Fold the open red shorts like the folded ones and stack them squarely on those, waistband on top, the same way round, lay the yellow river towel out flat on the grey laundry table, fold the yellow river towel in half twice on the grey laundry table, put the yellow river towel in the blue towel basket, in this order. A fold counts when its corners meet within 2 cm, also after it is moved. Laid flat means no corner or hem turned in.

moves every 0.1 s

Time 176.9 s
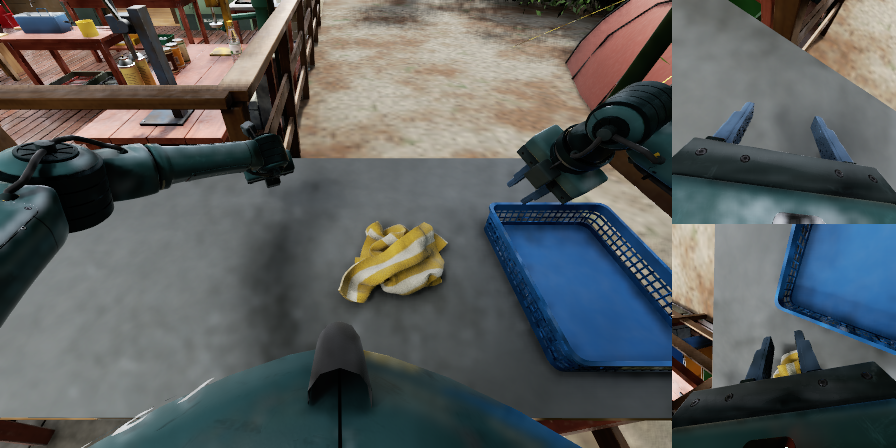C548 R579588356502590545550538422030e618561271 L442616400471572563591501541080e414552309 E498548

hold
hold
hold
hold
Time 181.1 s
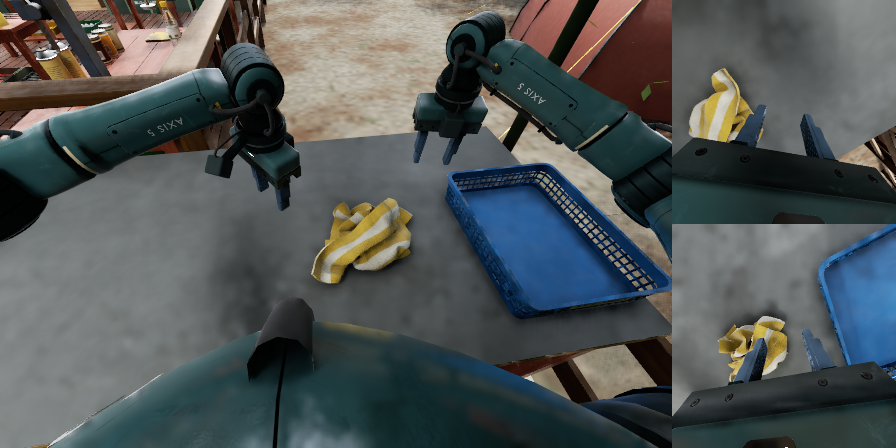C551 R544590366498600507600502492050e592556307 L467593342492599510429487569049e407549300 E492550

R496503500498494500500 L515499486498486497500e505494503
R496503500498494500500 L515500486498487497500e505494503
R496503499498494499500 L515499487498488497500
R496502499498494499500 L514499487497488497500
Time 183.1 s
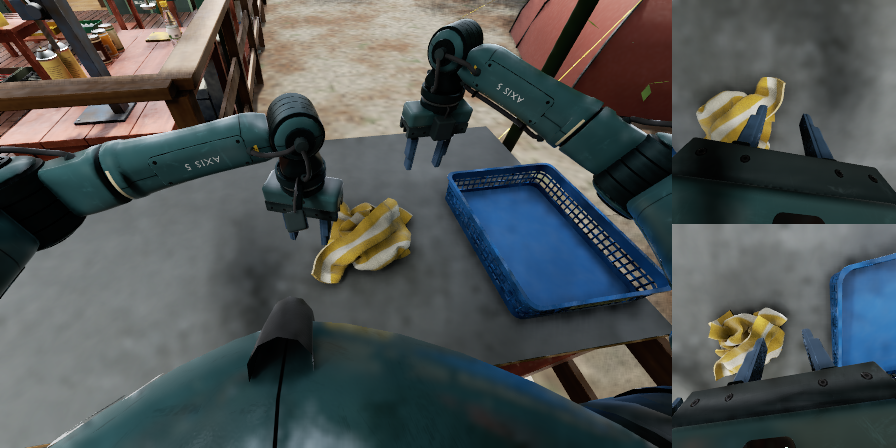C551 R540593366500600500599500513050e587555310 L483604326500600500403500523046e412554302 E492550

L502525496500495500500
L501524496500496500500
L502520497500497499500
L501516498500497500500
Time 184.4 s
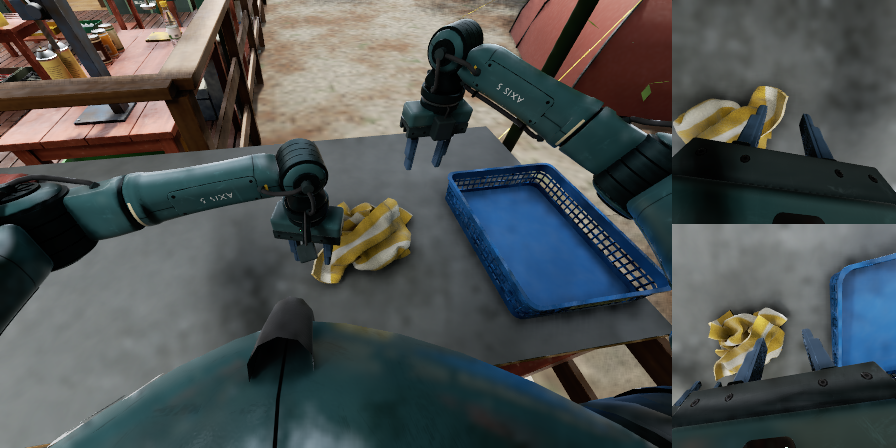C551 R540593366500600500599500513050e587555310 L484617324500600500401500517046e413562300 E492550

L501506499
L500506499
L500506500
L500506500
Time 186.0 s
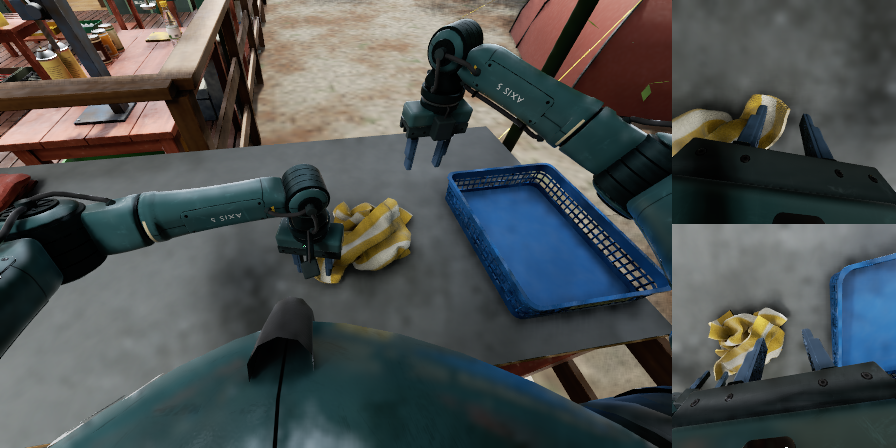C551 R540593366500600500599500513050e587555310 L484627323500600500401500516046e413566299 E492550

L500505500
L500504500
hold
hold
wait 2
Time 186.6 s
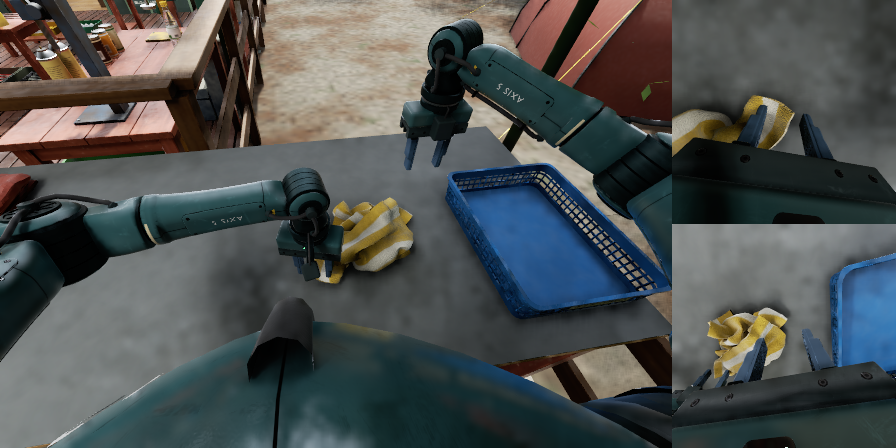C551 R540593366500600500599500513050e587555310 L484628323500600500401500516046e414567298 E492550

L500500500500500499476
hold
hold
hold
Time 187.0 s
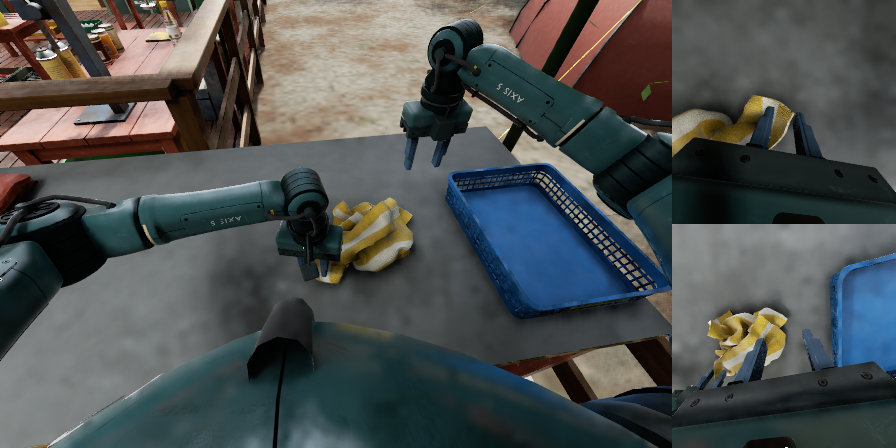C551 R540593366500600500599500513050e587555310 L484628323501600500401501516024e413567298 E492550

hold
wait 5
L500500500500500500478
hold
hold
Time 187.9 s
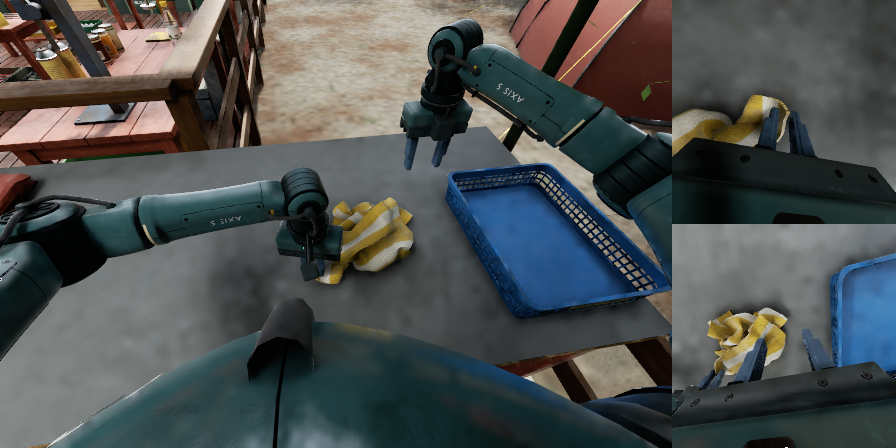C551 R540593366500600500599500513050e587555310 L484628323501600500401501516016e413567298 E492550

hold
hold
hold
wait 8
L500493500501501501500
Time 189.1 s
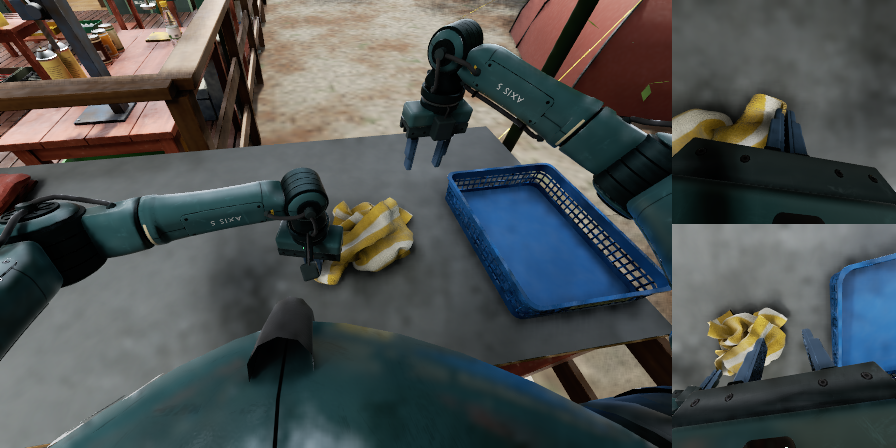C551 R540593366500600500599500513050e587555310 L484628323501600500401501516003e413567298 E492550

L500487500502503501500
L500483501502504500500
L499482501501504500500
L499480501501505501500
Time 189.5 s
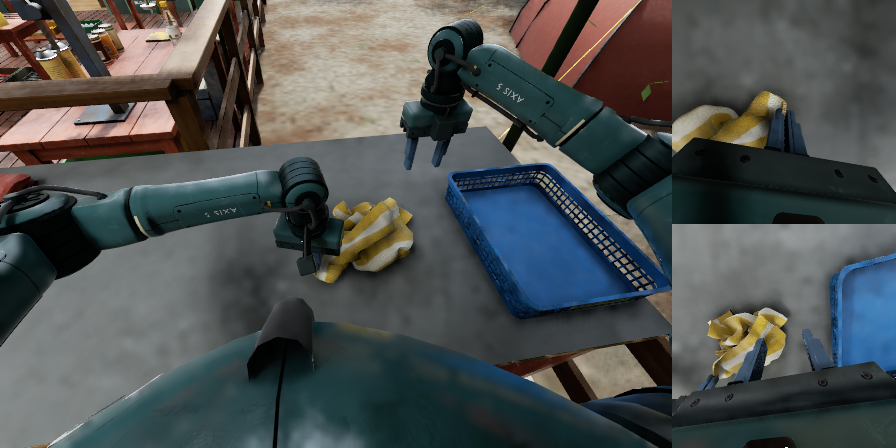C551 R540593366500600500599500513050e587555310 L484623324500600502402500520003e412564299 E492550

L499479501502505501500
L499478501502505501500
L498477501502506501500
L499476502502507501500
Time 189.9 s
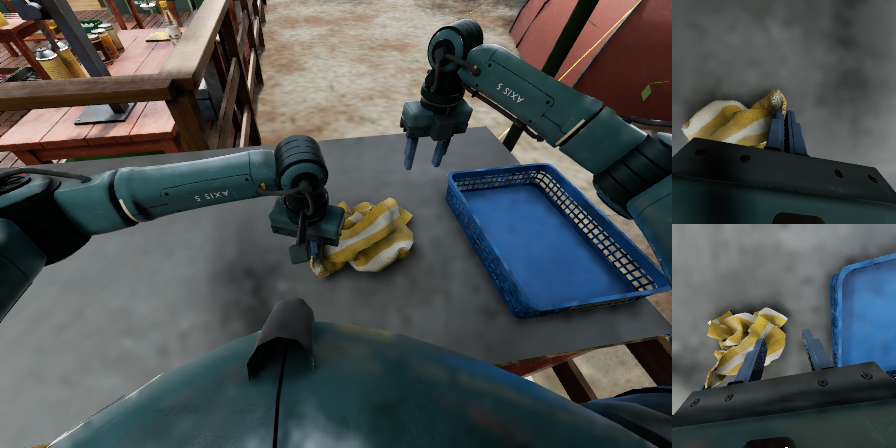C551 R540593366500600500599500513050e587555310 L483612324499600505404498529003e412559301 E492550

L498476502502507501500
L498477502502507501500
L498477502503507502500
L498477502503508503500
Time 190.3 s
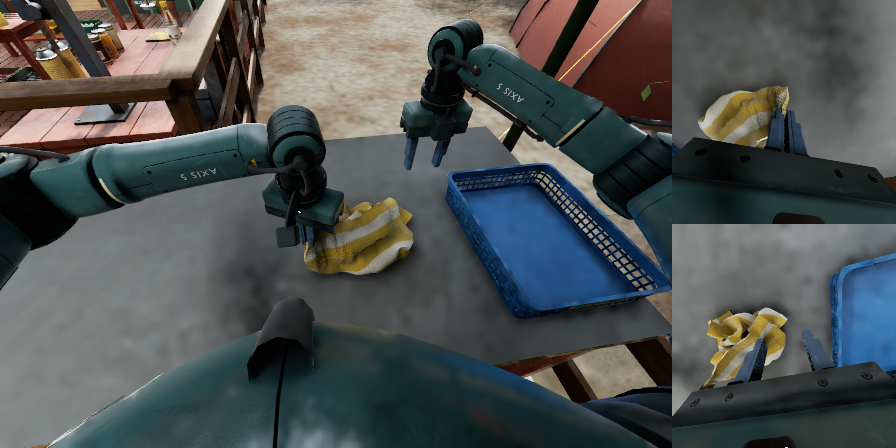C551 R540593366500600500599500513050e587555310 L483602325498600509408495538003e411553302 E492550

L498477503503509503500
L496477503503510503500
L496477503504510504500
L495476503504510504500
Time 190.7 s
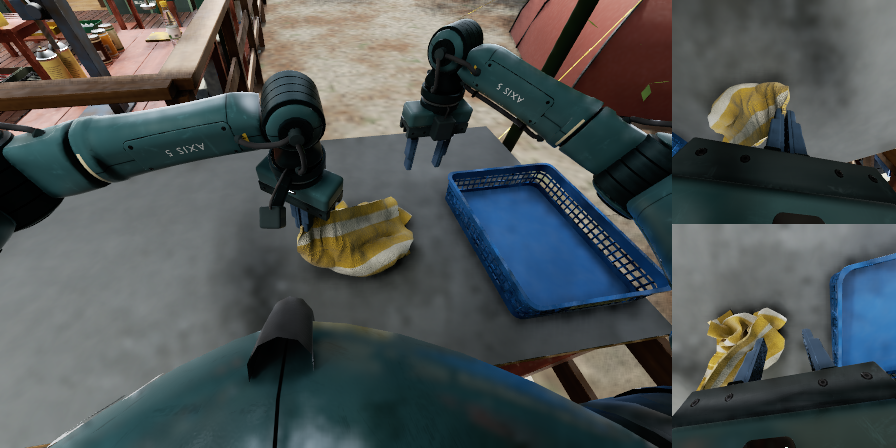C551 R540593366500600500599500513050e587555310 L481592326495599515414488550003e411546303 E492550

L495476503503511504500
Re500500500 L494476504503511504500e497476500
L494476504504511504500e495470498
L494476504504511504500e495473497
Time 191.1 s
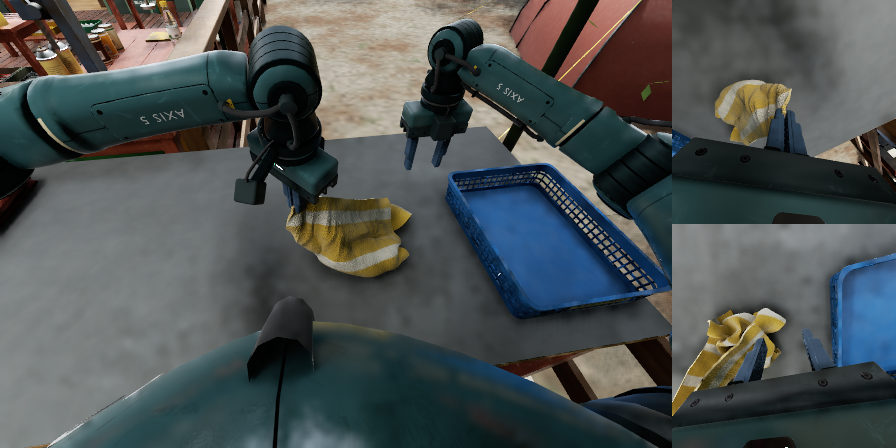C551 R540593366500600500599500513050e587555310 L479583328492598520423482561003e410537302 E492550

L493477503503510504500e496481497
R500500500 L493477504504510504500
L493478504504511504500e494480495
L492479504504511504500e493476493
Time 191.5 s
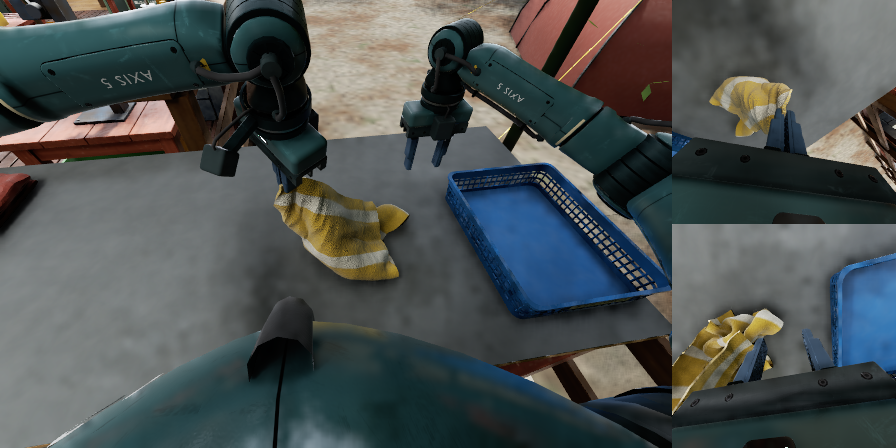C551 R540593366500600500599500513050e587555310 L476572330490596527436473572003e408528301 E492550

L492479504503510504500e493479493
L492480504503510504500
L492481505504510504500
L491482504504510504500
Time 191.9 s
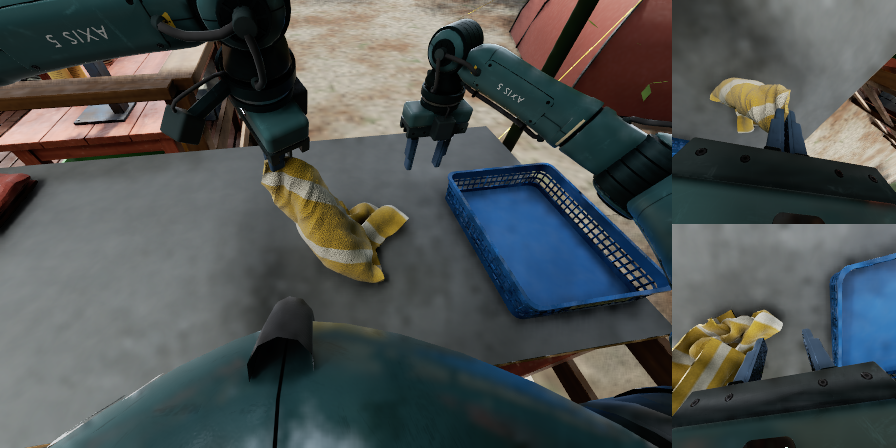C551 R540593366500600500599500513050e587555310 L473565331489594533447467578003e405521298 E492550

L491483504503510504500
L491484504503510504500
L491486504503509503500
L492486504503508503500
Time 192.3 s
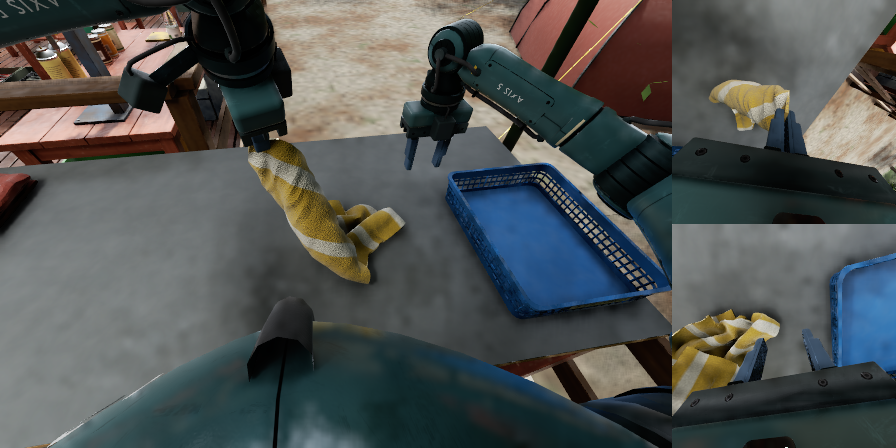C551 R540593366500600500599500513050e587555310 L469558333490592539461460583003e402518296 E492550

L492487504503508503500
L492489504503508503500
L492490504503508503500
L492490504503507503500
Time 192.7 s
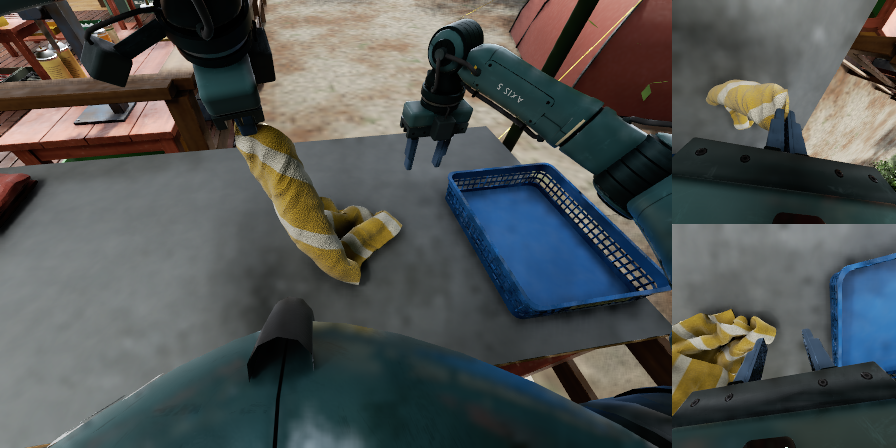C551 R540593366500600500599500513050e587555310 L466552335491589544473455585003e399517293 E492550

L493491503503507503500
L493493503502506502500
L494494503502506502500
L494494503502505502500
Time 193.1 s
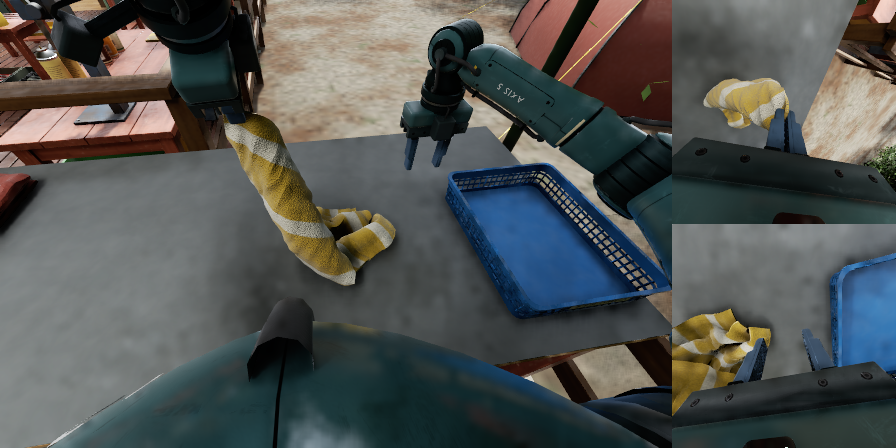C551 R540593366500600500599500513050e587555310 L463549336492587548484451586003e396516291 E492550

L495495502502505502500
L497497501
hold
hold
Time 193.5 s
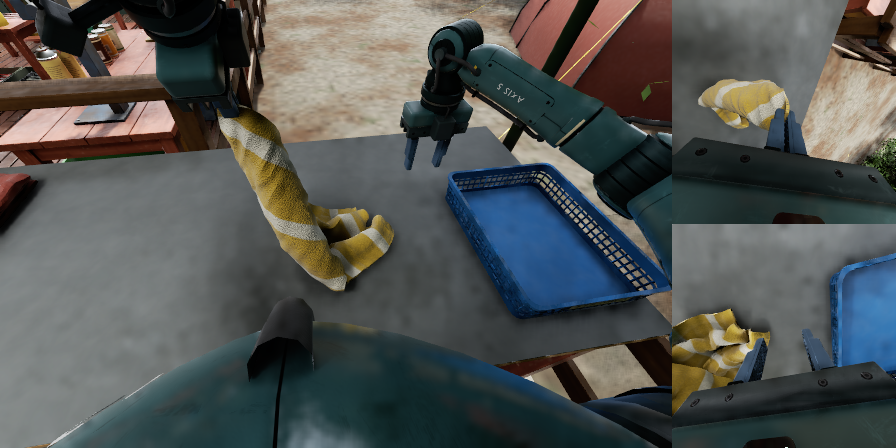C551 R540593366500600500599500513050e588555310 L461547337493586550488449585003e394516290 E492550

hold
hold
hold
hold
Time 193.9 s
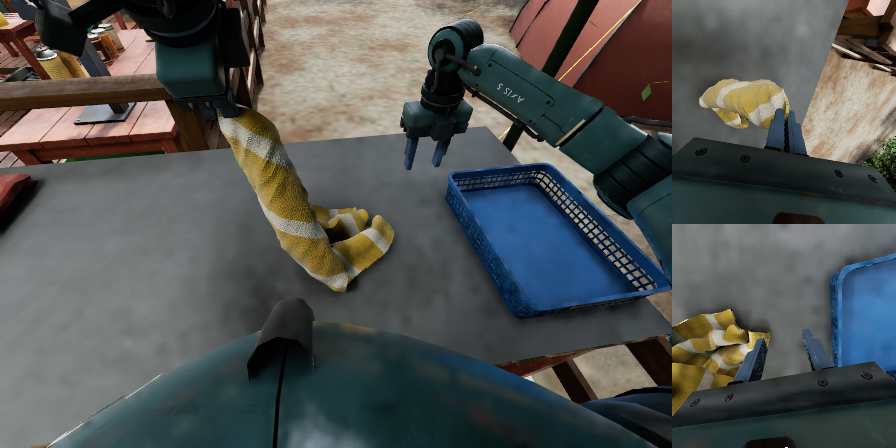C551 R540593366500600500599500513050e587555310 L461547337493586550488449585003e394516290 E492550

hold
hold
hold
hold
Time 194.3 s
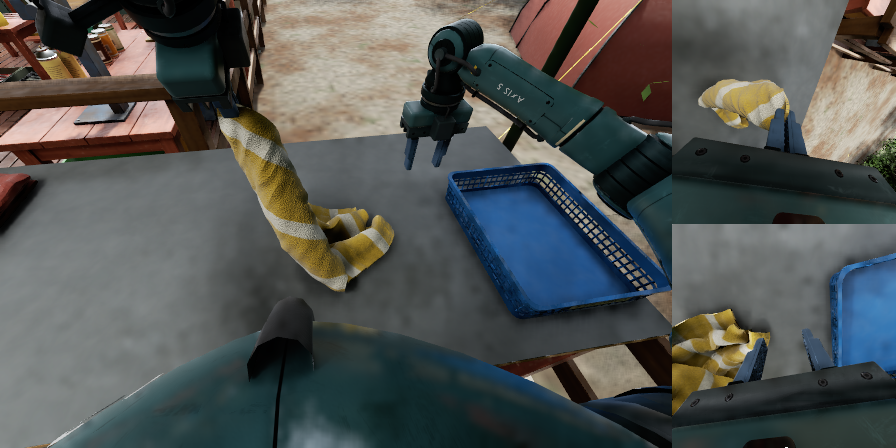C551 R540593366500600500599500513050e587555310 L461547337493586550488449585003e394516290 E492550

R500499500 L500499500
R500495500e500493500 L500494500e500493499
R500487500e500486500 L500487500e500486499
R500480500e500481500 L500480500e500480500
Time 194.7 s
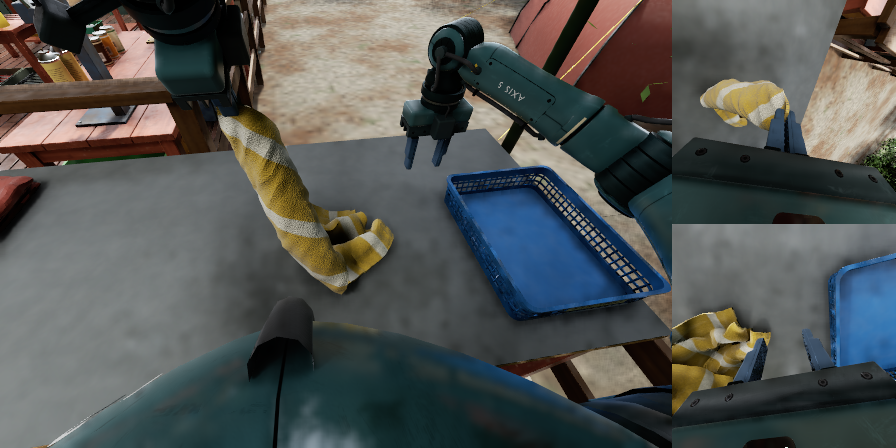C551 R540592366500600500599500513050e588555310 L461547337493586550488449585003e394515290 E492550

R500476500e500478500 L500476500e500477500
R500473500e500475501 L500473500e501475500
R500476500e500477500 L500475500e501477500
R500479500e500479500 L500478500e500479500
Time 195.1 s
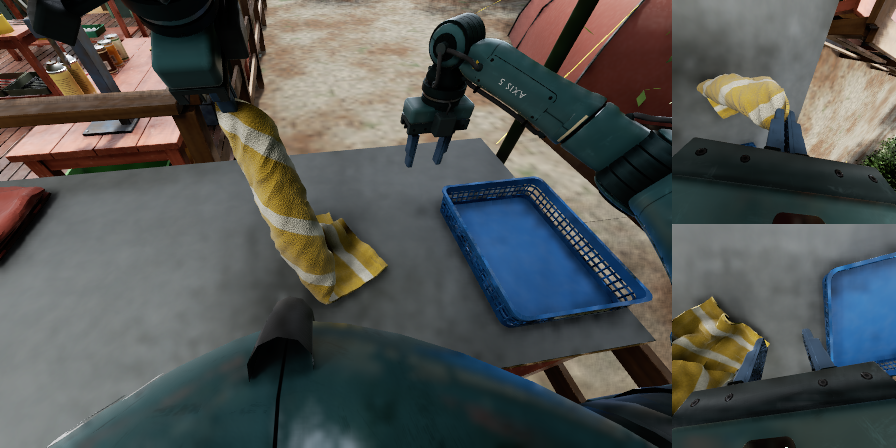C551 R540591366500600500599500513050e587554310 L461545337493586550488450586003e395515290 E492550

R500480500e500480500 L500480500e500479500
R500478500e500478500 L500479500e500478500
R500478500e500477500 L500478500e500478500
R500478500e500478500 L500478500e500478500
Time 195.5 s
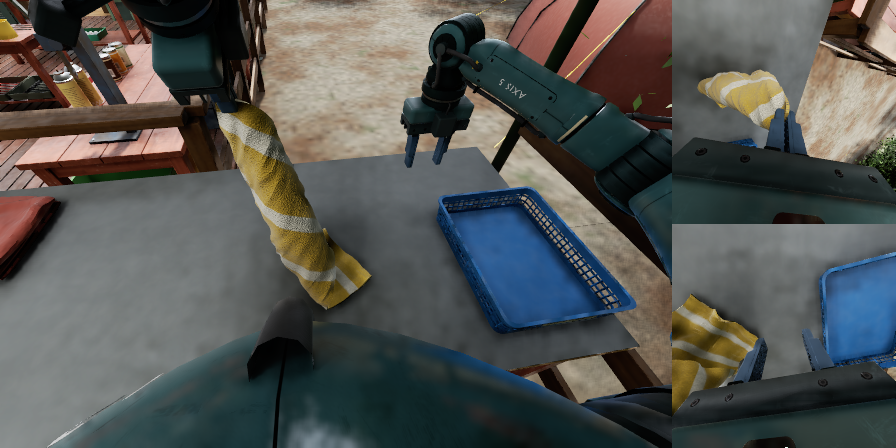C551 R540591366500600500599500513050e587555310 L461546337493586550488450586003e395516290 E492550

R500479500e500479500 L500479500e500479500
R500480500e500479500 L500479500e500479500
R500482500e500480500 L500482500e500480500
R500487500e500483499 L500487500e499483500
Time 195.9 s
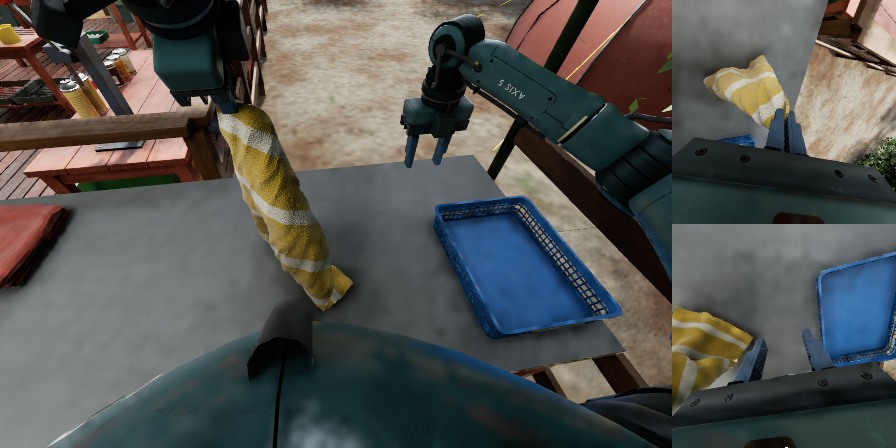C551 R540592366500600500599500513050e587555310 L461546337493586550488449585003e395516290 E492550

R500494500 L500494500
hold
hold
hold
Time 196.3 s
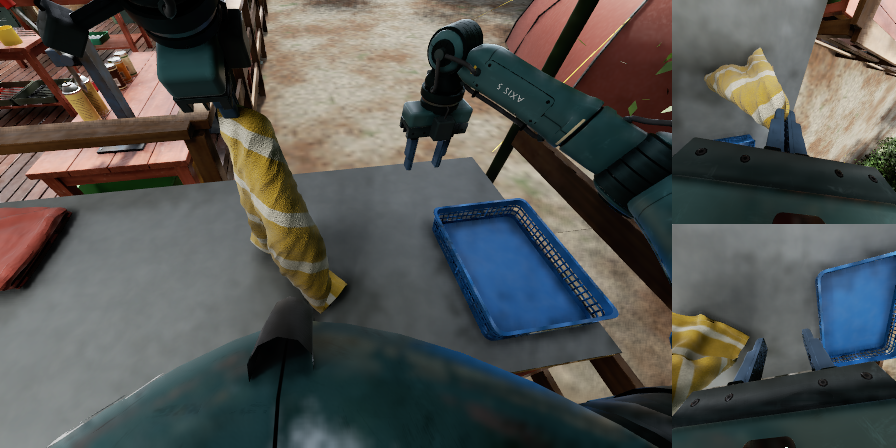C551 R540593366500600500599500513050e587555310 L461547337493586550488450586003e394516290 E492550

hold
hold
hold
hold
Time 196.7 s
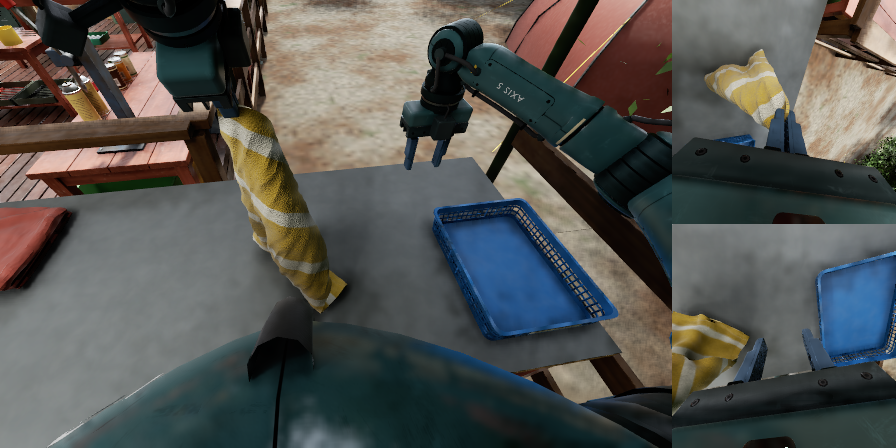C551 R540592366500600500599500513050e587555310 L461547337493586550488450586003e394515290 E492550

hold
hold
hold
hold
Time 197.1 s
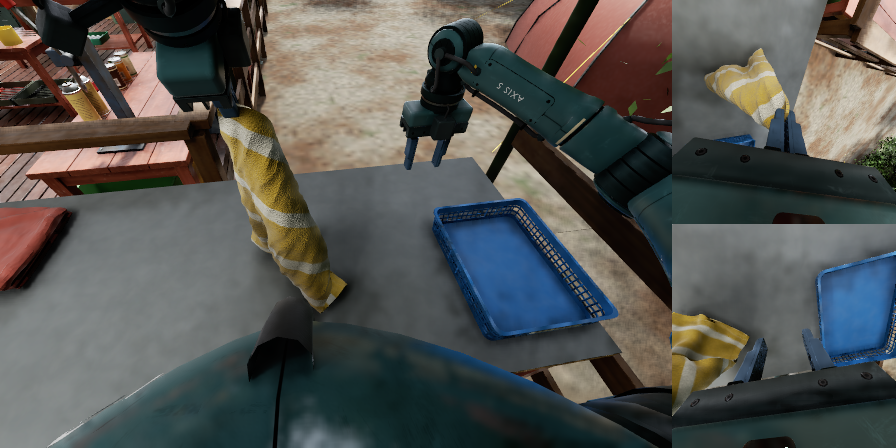C551 R540592366500600500599500513050e587555310 L461547337493586550488449586003e394515290 E492550

hold
hold
hold
hold
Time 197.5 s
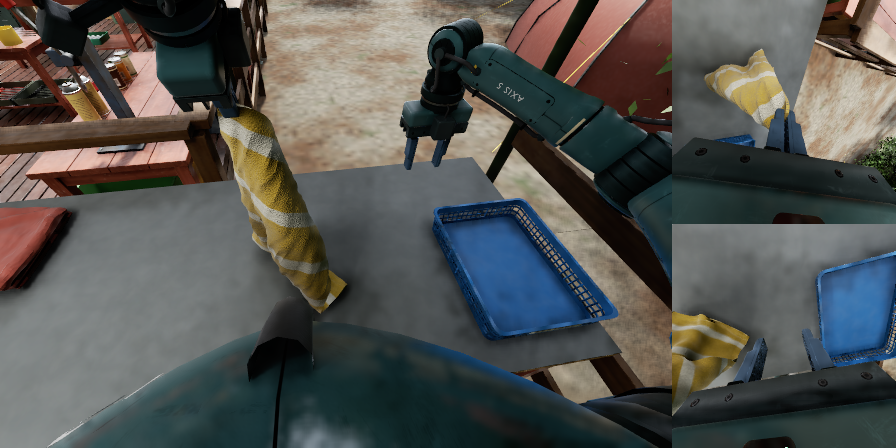C551 R540592366500600500599500513050e587555310 L461547337493586550488449586003e394515290 E492550

hold
hold
hold
hold
R500500498501498502511 L500499500500503502500
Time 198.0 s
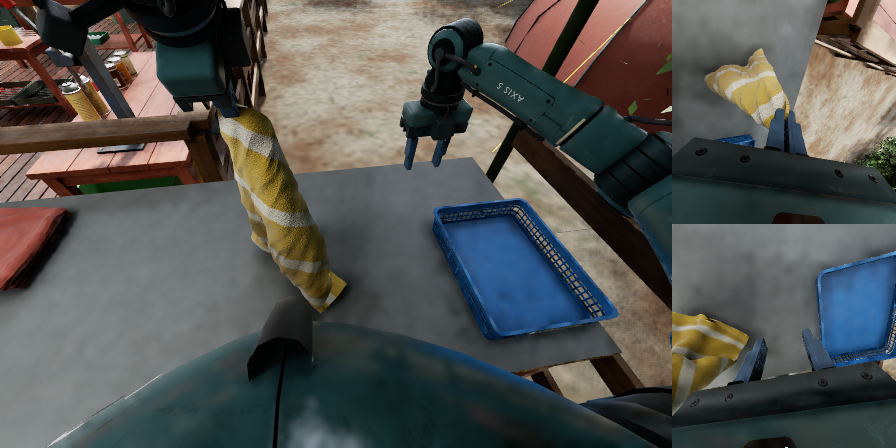C551 R540592366500600500599500513050e587555310 L461547337493586550489450586003e394515290 E492550

R499500497501496503500 L499499500500505503500
R498500497502494504500 L499500500499507504500
R497500497503493504500 L499500500499507504500
R497500496503493504500 L499500500499508504500
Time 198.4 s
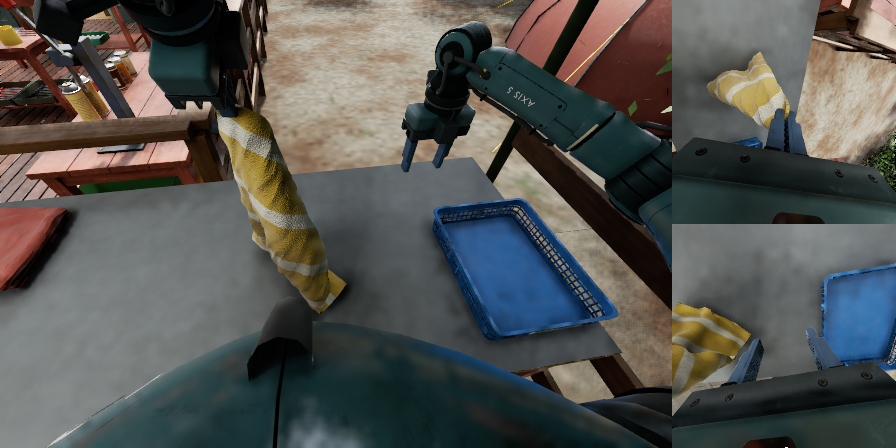C551 R539593364494600504597505522061e590556308 L461547337493586550500450587003e394515290 E492550

R497501496503493505500 L499499500500508504500
R497501496503492505500 L499499500500509505500
R497501496503492506500 L499499500499509506500
R497500495503491506500 L499500500499510506500
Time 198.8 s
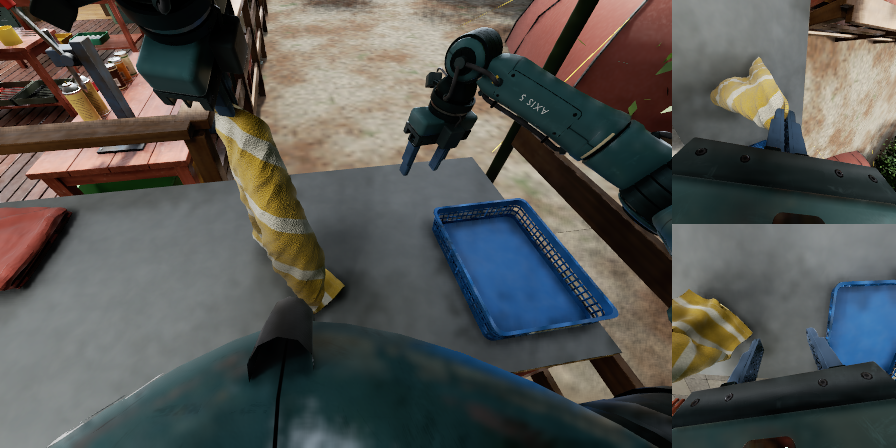C551 R538593363486599507594511534061e594557305 L460547337493586550515452586003e394515290 E492550

R497500495503491506500 L499500500499510506500
R496500495504490506500 L499500500499511506500
R496501494504490506500 L499499500499511506500
R496500494504490507500 L499499500499512506500
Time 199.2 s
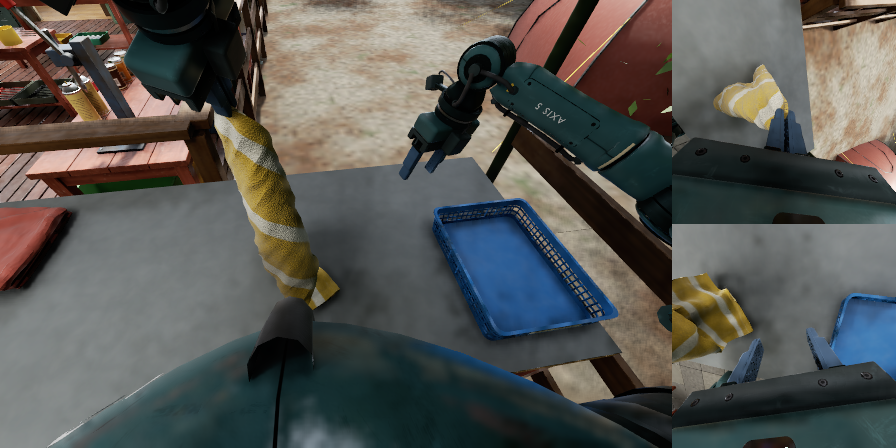C551 R536593360477597510587516546061e598559301 L460547337493586550531454584003e393515289 E492550

R496500494504490507500 L499500500499512507500
R495500493504489508500 L499500500499512507500
R495500493504489508500 L499500500499513507500
R496500493505488507500 L498499500499513507500
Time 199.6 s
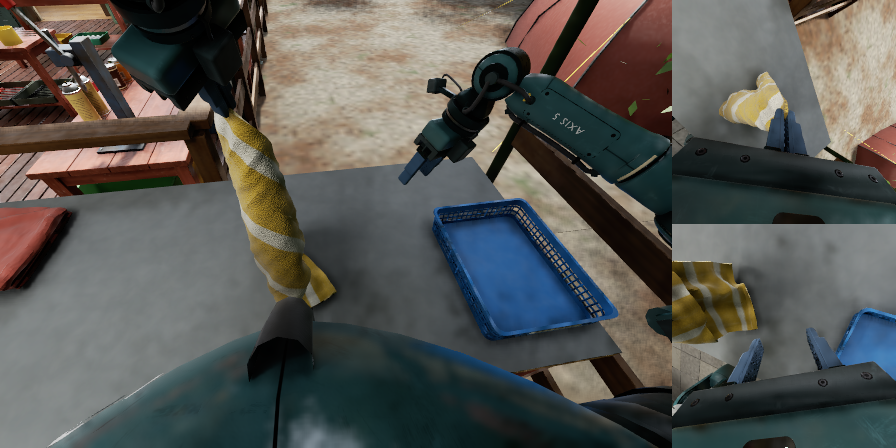C551 R534593358465593511577521560061e602560297 L459547337493587550550460577003e393515289 E492550

R496500493505488507500 L498499499499513508500
R495500492504488508500 L499499499499513508500
R495501492504488508500 L499500500499514508500
R495500492505488508500 L499500500499514507500
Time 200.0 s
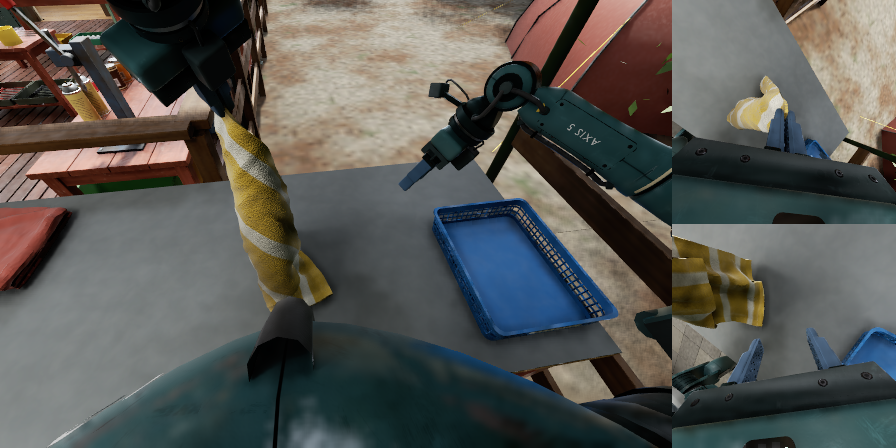C551 R532593354453588510562524574061e606562293 L459547337493587550568468566003e392515288 E492550

R496500492505488508500 L498500500499514507500
R496500492505488508500 L498499500499514508500
R496500492505488508500 L499499500499514508500
R495500491504487508500 L499499500499513508500
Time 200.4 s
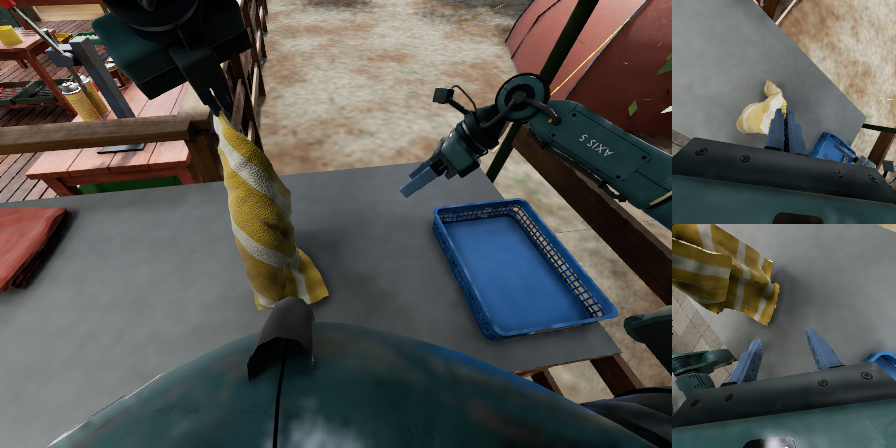C551 R530593350441580507543524587061e608563289 L458547337494587550585478549003e392515288 E492550

R495500491504487508500 L499500500499513508500
R496500492505488508500 L498500500499514508500
R497500492505489508500 L499499500499514507500
R496500491504489508500 L499499499499513507500
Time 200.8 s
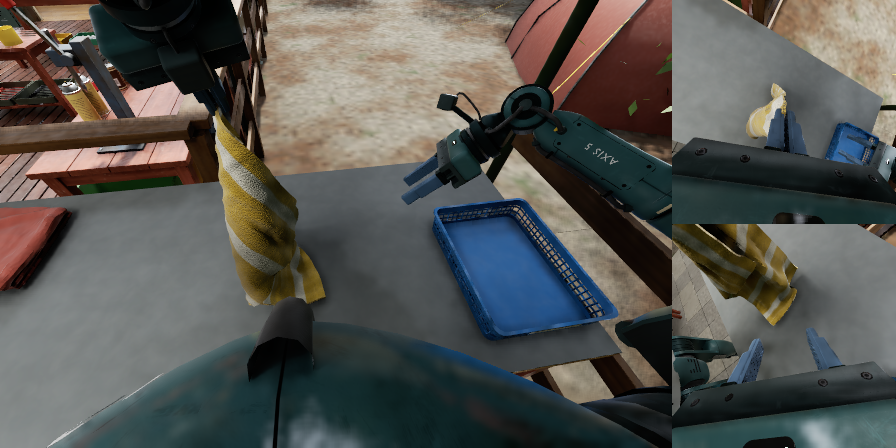C551 R528593347431573501524521595061e610565286 L458546337494587549594489531003e391515287 E492550

R496499491504488507500 L499499499499512508500
R496500492504488507500 L499500500499512508500e499496498
R496500492504489507500 L499500500499512507500
R497500492504490507500 L499499500499512506500
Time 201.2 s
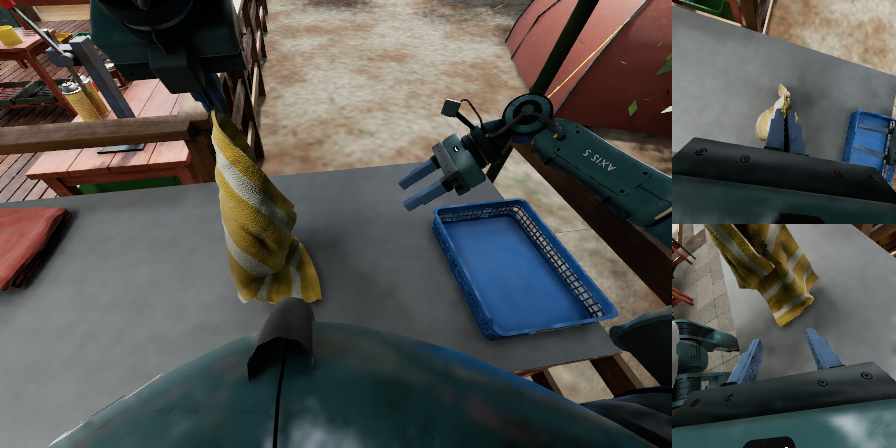C551 R527593344425566494508517598061e609568285 L457546337493587549599499516003e391514287 E492550

R497499492504490507500 L498500499499512506500
R497500492504490506500 L498500500499511506500
R497500492504490506500 L499500500499510506500
R497500493503491506500 L499499500500510506500
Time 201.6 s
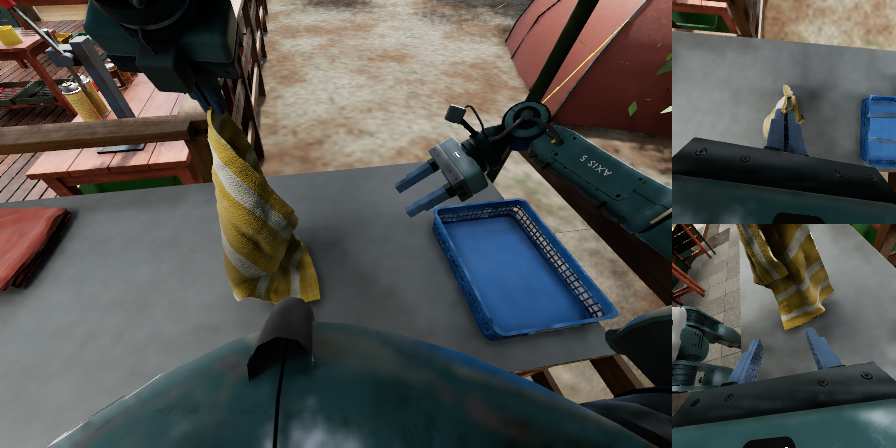C551 R526593340420559486490510599061e609570284 L457546337494587549600509498003e390514286 E492550

R498500493503492506500 L499499500500510506500
R498500494503492505500 L499500500499509505500
R498500494503492505500 L499500500499508505500
R498499494502493504500 L499500500500508504500
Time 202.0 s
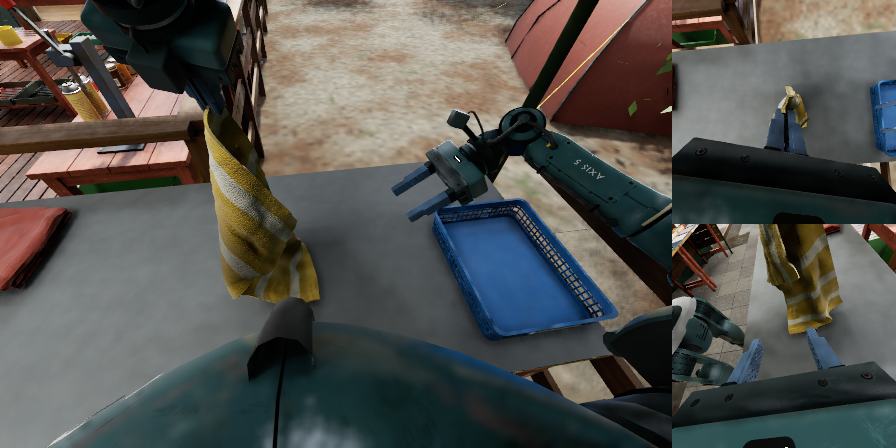C551 R525593338418553479478505597061e607572284 L456546337493587549597516485003e390514286 E492550

R499499495502494504500 L499499500500508504500
R499500495502494504500 L500499499499507504500
R499500496502495503500 L500500500499505504500
R499500497501497502500 L500500500500503502500
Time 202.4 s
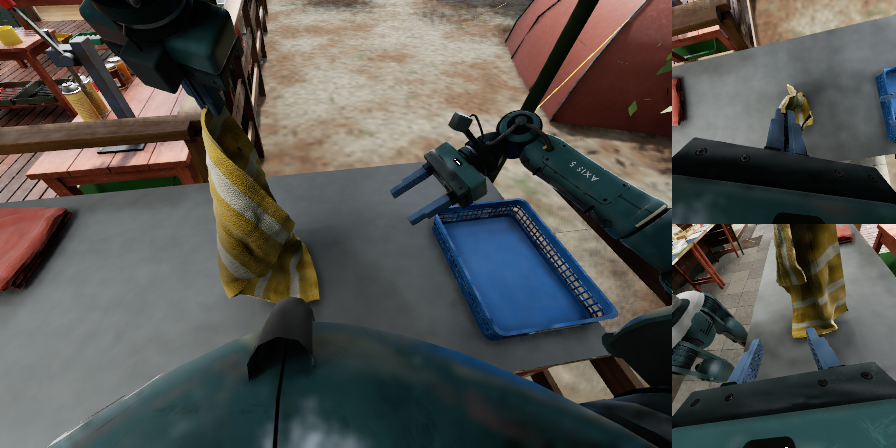C551 R524592336417550474470500595061e606574284 L456546337493587549595521476003e390514286 E492550

hold
hold
hold
hold
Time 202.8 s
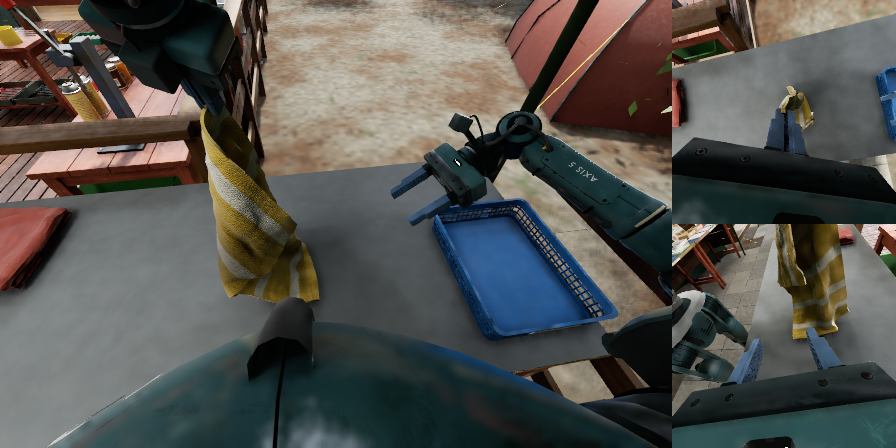C551 R524592335417550474470500595061e606574284 L456546337493587550595521476003e390514286 E492550

hold
hold
hold
hold
